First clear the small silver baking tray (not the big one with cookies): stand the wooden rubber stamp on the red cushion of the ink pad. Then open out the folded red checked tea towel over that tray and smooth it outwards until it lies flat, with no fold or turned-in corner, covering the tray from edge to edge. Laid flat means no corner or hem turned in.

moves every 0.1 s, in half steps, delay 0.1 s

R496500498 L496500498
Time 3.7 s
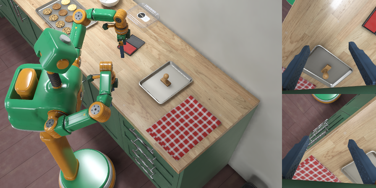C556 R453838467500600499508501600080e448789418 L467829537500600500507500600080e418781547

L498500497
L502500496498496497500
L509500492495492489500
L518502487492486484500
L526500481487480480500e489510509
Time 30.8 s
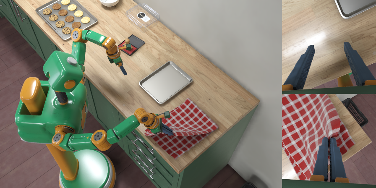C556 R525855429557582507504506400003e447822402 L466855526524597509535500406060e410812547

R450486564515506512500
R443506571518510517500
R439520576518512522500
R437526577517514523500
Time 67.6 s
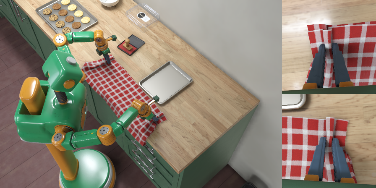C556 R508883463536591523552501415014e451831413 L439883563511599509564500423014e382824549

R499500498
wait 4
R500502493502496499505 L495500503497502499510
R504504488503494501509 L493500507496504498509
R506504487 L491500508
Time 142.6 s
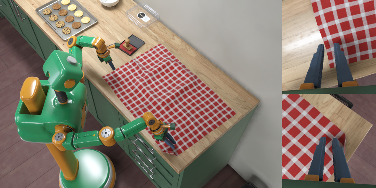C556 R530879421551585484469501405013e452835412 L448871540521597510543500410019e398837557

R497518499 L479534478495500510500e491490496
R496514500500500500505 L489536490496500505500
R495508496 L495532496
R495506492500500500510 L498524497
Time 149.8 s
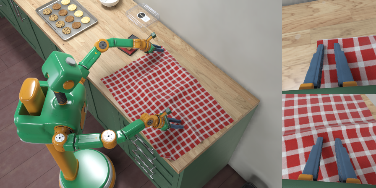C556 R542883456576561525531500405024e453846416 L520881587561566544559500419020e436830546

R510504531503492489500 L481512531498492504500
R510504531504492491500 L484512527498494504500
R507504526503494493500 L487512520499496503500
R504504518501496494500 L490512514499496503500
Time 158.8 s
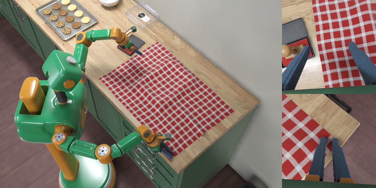C556 R527883410555582487476500403012e449838393 L481858564543585529557500418080e411829555

L437496485e470514505
L441498492498502508500e447484498
L427496494498504508500e424470488
L411494494495504508500e413478481
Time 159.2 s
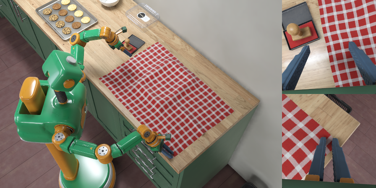C556 R527883410555582487476500403012e449838393 L467856561540588527555500416080e403832556

L404494494495504508500e409488475
L403494492495504508500e412494468
L415494492e431502470
L427494494497502507500
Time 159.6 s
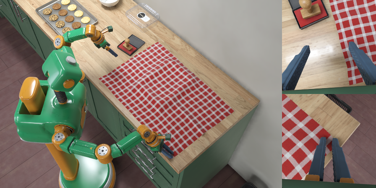C556 R527883410555582487476500403012e449838393 L446855560539589523552500415080e383829551

L455496495
L481500496
hold
L499500498
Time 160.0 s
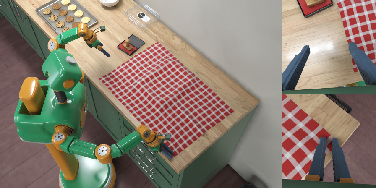C556 R527883410555582487476500403012e449839393 L438854559537590522551500414080e376831547

hold
R499502498
R499494498
R497480499
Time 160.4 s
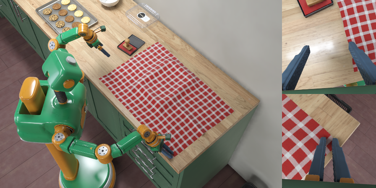C556 R527883410555582487476500403012e449838393 L438855560536591522551500414080e376830547

R493464500500498500523
R487450501499494498500
R482438504499490494540
R476432508500486493529
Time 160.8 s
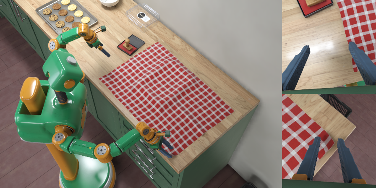C556 R525874411556582488480500402045e449835393 L438854560536591522552500414080e376830547

R473428510500484493527
R475432509499484491500
R478444507499486494500
R483464503500490496500
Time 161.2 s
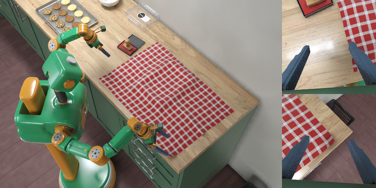C556 R520859413562578495491500400080e445829387 L438854559536591522551500414080e376830547

R494486501
hold
R499500498
hold
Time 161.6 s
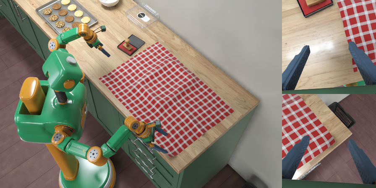C556 R519856414563577496494500400080e444827386 L438854559536591522552500414080e376830547

hold
hold
R497500495
R497500495
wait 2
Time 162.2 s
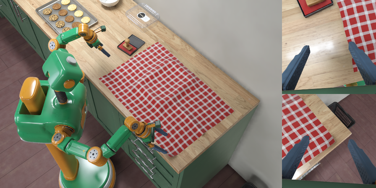C556 R519856413563577496494500400080e443827386 L438854559536591522552500414080e376830547

hold
hold
hold
hold
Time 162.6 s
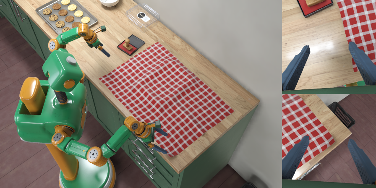C556 R519856413563577496494500400080e443827386 L438855559536591522552500414080e376830547

hold
hold
hold
hold
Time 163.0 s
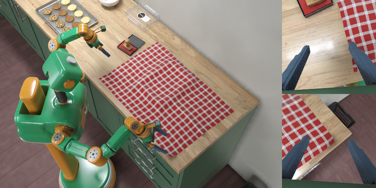C556 R519856413563577496494500400080e443827386 L438854559536591522552500414080e376830547

done
